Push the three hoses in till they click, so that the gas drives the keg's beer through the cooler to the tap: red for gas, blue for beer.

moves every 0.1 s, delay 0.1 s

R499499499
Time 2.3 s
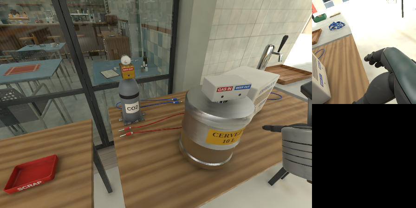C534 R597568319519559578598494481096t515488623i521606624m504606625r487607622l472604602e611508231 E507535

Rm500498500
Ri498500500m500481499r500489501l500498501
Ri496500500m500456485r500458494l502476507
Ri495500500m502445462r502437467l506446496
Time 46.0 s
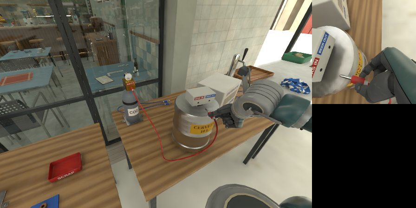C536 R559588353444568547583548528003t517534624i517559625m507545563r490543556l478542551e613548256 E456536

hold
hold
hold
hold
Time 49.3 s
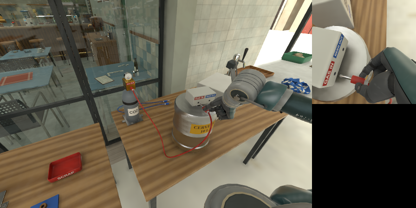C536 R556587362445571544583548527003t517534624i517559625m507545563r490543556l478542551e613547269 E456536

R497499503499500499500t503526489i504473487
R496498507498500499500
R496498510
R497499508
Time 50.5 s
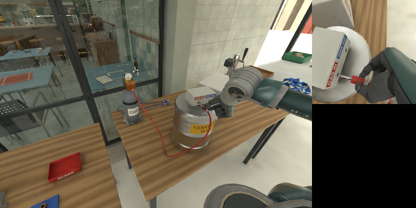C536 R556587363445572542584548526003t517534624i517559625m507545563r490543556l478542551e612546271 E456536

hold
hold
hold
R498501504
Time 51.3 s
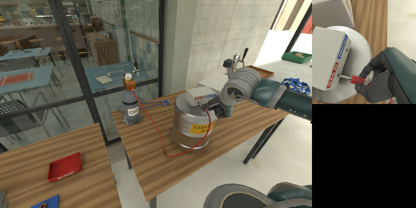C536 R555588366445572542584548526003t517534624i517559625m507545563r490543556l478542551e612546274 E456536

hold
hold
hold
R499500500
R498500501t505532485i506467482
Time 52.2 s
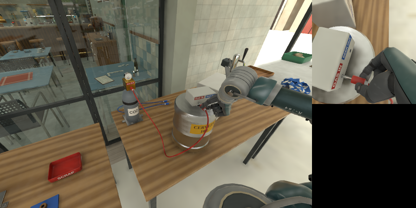C536 R555588367445572542584548526003t517534624i516559625m507545563r490543556l478542551e611546276 E456536

R495499507
R495499507
Re500504505
hold
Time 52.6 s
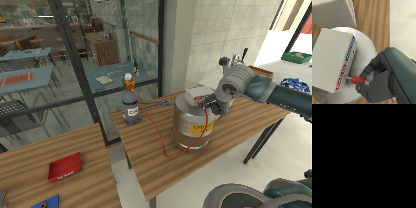C535 R554588370445572542584548526002t516535624i516559625m507545563r490543556l478542551e610546280 E456536

hold
hold
hold
hold
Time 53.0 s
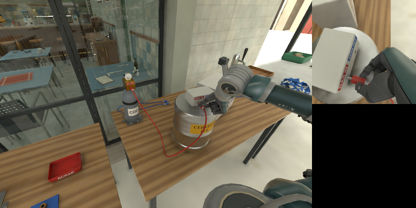C536 R553588370445572542584548526002t516535624i516559625m507545563r490543556l478542551e611547280 E456536

R498500500t502518493i503481492
R499500500t500499500i500499500
Ri500501500
R499500499t500499500i500501500
R499499494t501499500i500502500
R501499489t501498500i500502500
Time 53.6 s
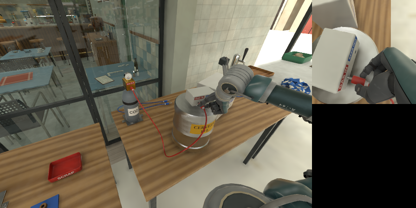C536 R554588370445572542584548526006t516532624i515561626m507545563r490543556l478542551e611546278 E456536

R502499486t500497499i500502499
R502498487t500498500
R500499492t499499500m500499503r500498502l500499502
Rm500500504r500499504l500499503
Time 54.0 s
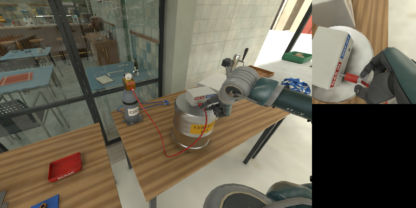C536 R555587365445572542584548526010t516530623i516563625m507545563r490543556l478542551e612546274 E456536

Rm500499508r500498507l501498506
Rl501499504
Rt499501501m499499507r500499506l501499506
R499500499t499503501i500497501
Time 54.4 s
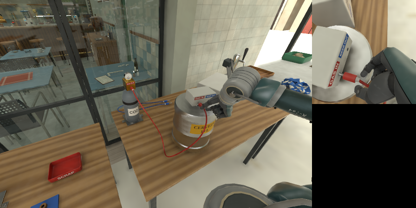C536 R555587365445572542584548526010t516529624i516564625m507544571r490541563l478540556e612546274 E456536

R500501499t500504500
R500501500t500505500i500496500r500500501
Rt500505500i500494500
Rt500504500i501494500
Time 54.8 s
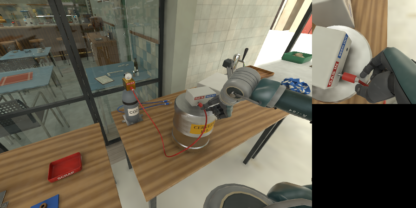C536 R555588365445572542584548526004t515533624i516561626m506543574r490540566l479539560e612546273 E456536

Rt500505500i501494500
R499500499t500505500i501494500
Rt500506500i500499500
Rt500507499i500499499
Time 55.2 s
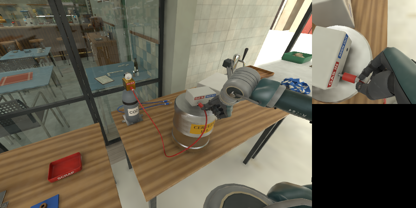C536 R555588365445572542584548526000t515537625i516556626m506543574r490540566l479539560e612546273 E456536

R498500500t500509499
R497500504t500506499i501495499
R496500508t501510497i502488497m500500499r500500499l500500499
R494500510t501509496m500500498r500500498l500500498
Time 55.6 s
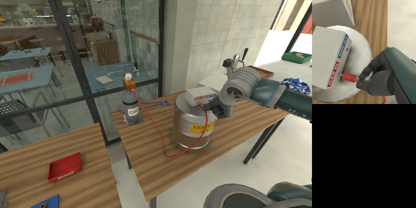C536 R555588366445572542584548526000t514540626i516557627m506543574r490540566l479539560e612546275 E456536

R492500512t503510496i502488496m500500497
R490499514r500500498l501500498
R490499514t506511497
hold
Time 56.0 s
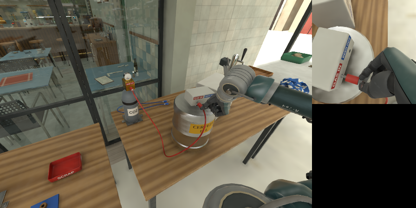C535 R553587369446573542584548526000t508539624i516556626m506543571r490540564l479539558e610546281 E456536

hold
hold
R488501511
R485501511
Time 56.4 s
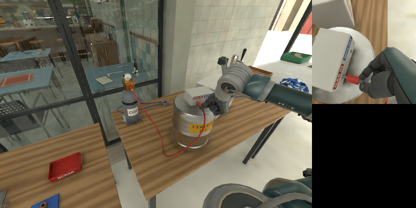C535 R553587370446573542584548525000t508539624i516556626m506543571r490540563l479539557e609546283 E456536

R485501511
R486501511
R488501511
R489501512
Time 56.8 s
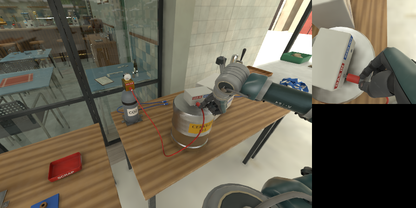C535 R552587370447574542585547524000t511541624i515558627m506543571r490540563l479539557e608546284 E456536

R490502510
R491503506
hold
R490504505
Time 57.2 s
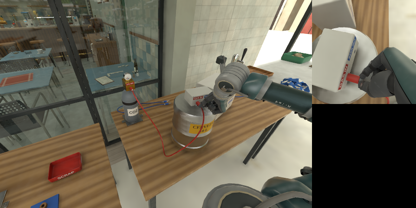C535 R552587371447573542585547525000t512542624i516558627m506543571r490540563l479539557e609546283 E456536

R489504505
R488504505e500506503
R487503505e500505503
hold
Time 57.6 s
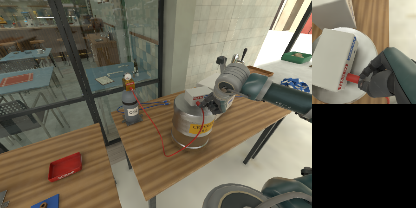C535 R552587371447573543585547525000t512542624i516559627m506543571r490540563l479539557e609547283 E456536

R489503505
hold
hold
R494501502t504506498i502487496
R498500500t503498500i501495498m500500501r500500501l500500501
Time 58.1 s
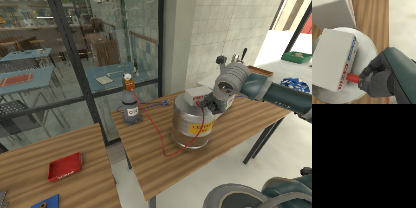C535 R552587371447573543585547525000t512542624i515559627m506543571r490540563l479539557e609546282 E456536

R498501499t503488500i500505498m500500502r500500502l500500502
R497500499t502486500i499508498
Rt501487500i500508499m500500502r500500502
R499499500t500494500i499507500l500500501
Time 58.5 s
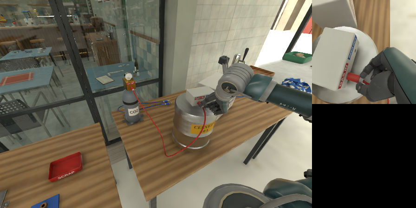C536 R553587369446573542584548526008t515530624i515564625m506543573r490540565l479539559e611546279 E456536

R504495497
R508489493i500501500
R511486489i500499500
R512485487i500498500
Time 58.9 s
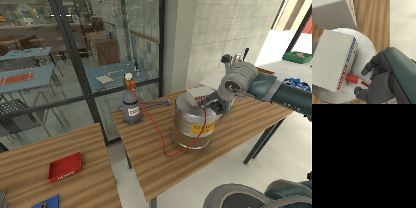C536 R555585368445572542584548526015t515527624i515569625m506543574r490540566l479539560e611546276 E456536

R510488488
R508491491
R504495495e501504495
hold
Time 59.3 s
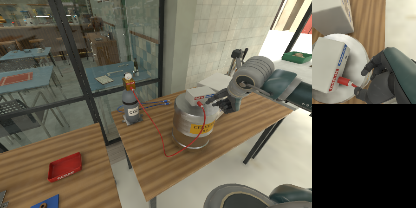C536 R560579363445572542584548526014t515527624i515567625m506543574r490540566l479539560e613546269 E456536

hold
hold
R494504506
R489509512
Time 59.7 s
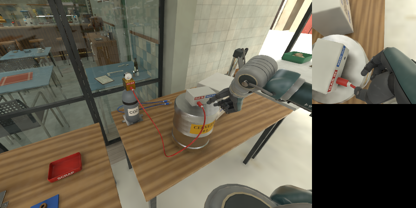C536 R560579363445572542584548526014t515527624i515567625m506543574r490540566l479539560e612546271 E456536

R487514513
R487515509
R490514503
R492511499
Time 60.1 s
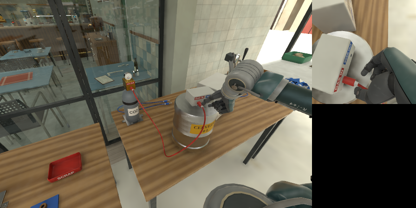C536 R556584368445572542584548526014t515527624i515567625m506543574r490540566l479539560e612546275 E456536

R495506498
hold
hold
hold
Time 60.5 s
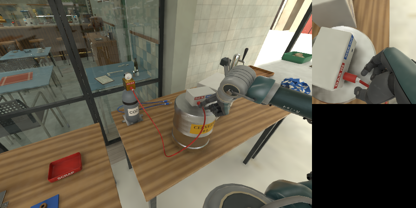C536 R554588368445572542584548526014t515527624i515567625m506543574r490540566l479539560e611546277 E456536

R500500499t500505500i500496500
R500501499
Ri500496500
Rt500504500i500496500
Rt500504500i500496500
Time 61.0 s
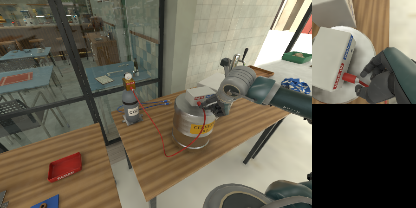C536 R554588368445572542584548526007t515531624i515563625m506543574r490540566l479539560e611546277 E456536

Rt500504500i500495500
Rt500504500i501495500
Rt500504500i501495500
Rt500504500i501495500
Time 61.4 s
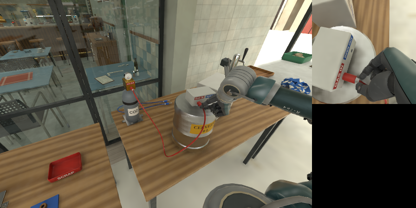C536 R554588368445572542584548526000t515536625i516557626m506543574r490540566l479539560e611546277 E456536

Rt500505500
Rt500506500i499500500
Rt500507499
Rt500508499
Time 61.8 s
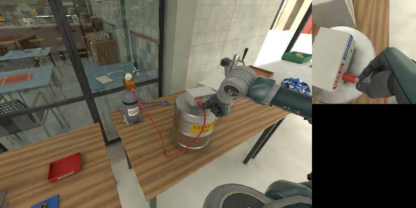C536 R554588368445572542584548526000t515538626i516557626m506543574r490540566l479539560e611546277 E456536

R498501501t501511496i502490497m500500499r500500499l500500499
R497501504m500500498r500500498l500500498
R495501508m500500497
R492499511r500500498l501500498
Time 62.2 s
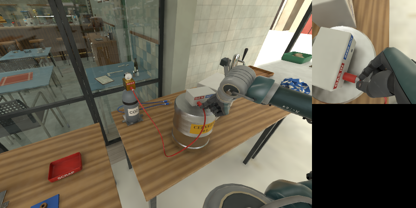C535 R554588369445572542584548526000t514539625i516556626m506544572r490540564l478539558e611546279 E456536

R490499512
R491500510
hold
hold
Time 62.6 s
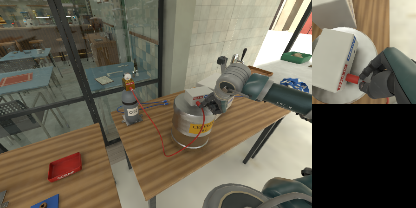C535 R552587371446573542584548525000t509540624i516557626m506544571r490540563l479539557e610546283 E456536

R494500509
R495500511
R495500510
hold
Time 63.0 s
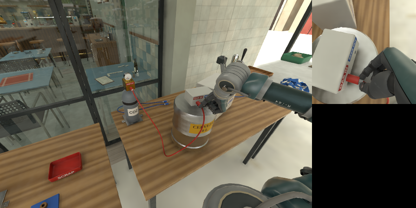C535 R553587372446573542584548525000t508540624i516557626m506544571r490540563l479539557e609546284 E456536

hold
R496500506
R497500503
R498500500
R499500498e503504491
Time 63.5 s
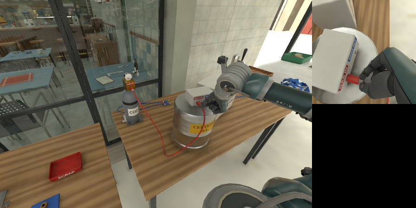C535 R554587371446573542584548525000t509540624i516557626m506544571r490540563l479539557e610546281 E456536

R499500498
hold
hold
hold
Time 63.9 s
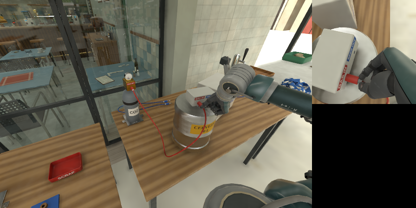C536 R554587369445572542584548526000t510539624i517557626m506543571r490540563l479539557e611547278 E456536

Rt506508498i501491497
R498500501t505500499i500499498m500500501r500500501l500500501
Rt505491500i499507499m500500503r500500502l500500502
R499499500t504488500i499510500m500500502
R503492499t501489500i498511500m500500502r500500502l500500502
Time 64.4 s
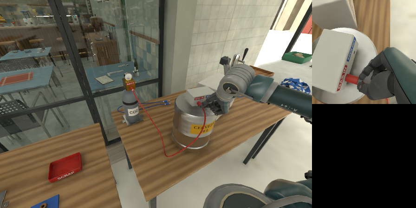C536 R554587369445572542584548526002t515535624i516560625m506543573r490540565l479539558e611547278 E456536

R508484497t500494500i499505500
R513478491t500498500
R516477487
R514481486
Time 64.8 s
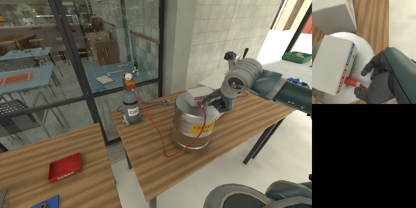C536 R557582368445572542584548526014t515527624i515567625m506544574r490540566l479539560e612546275 E456536

R509487489
R504494494
hold
hold
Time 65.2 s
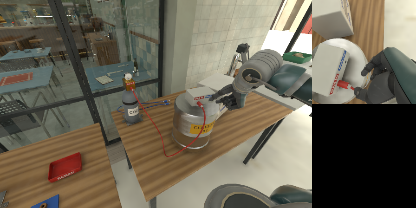C536 R562576364445572542584548526014t515526624i515567625m506544574r490540566l479539560e612546269 E456536

hold
hold
B499497500
B497491501
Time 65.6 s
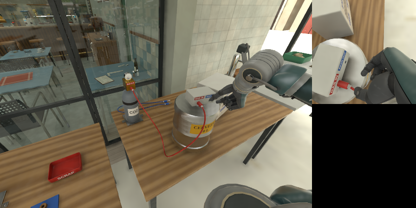C536 R562576364445572542584548526014t515526624i515567625m506544574r490540566l479539560e613546269 E456536

B495484502
B493477503
B491471503
B489466503
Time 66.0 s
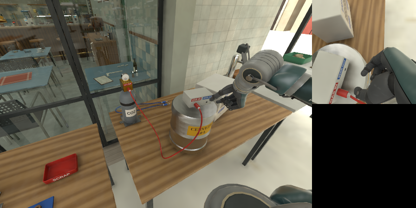C536 R563576364445572542584548526014t515526624i515567625m506544574r490540566l479539560e612546269 E456536

B488462504
B487458505
B486455505
B485453505
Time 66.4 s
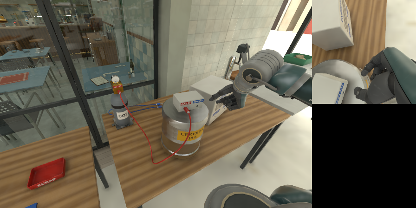C536 R562576364445572542584548526014t515526624i515567625m506544574r490540566l479539560e613546269 E456536

R499499499 B485452506
B485452506
B486453505
B486455505
